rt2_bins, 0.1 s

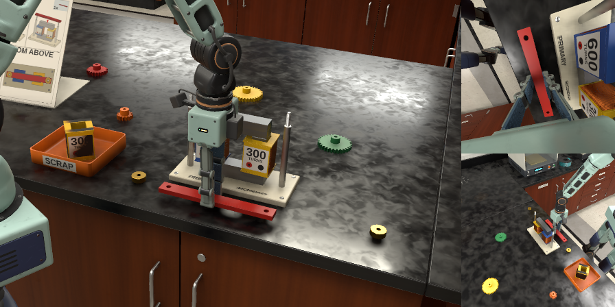R 455 -32 36, 0 -1 -100, 89 46 0, 25. Base. Camera -178 -747 649, 60 64 -48, 74 -67 5

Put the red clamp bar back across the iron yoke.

0 129 129 143 128 128 128 252 128 128 128
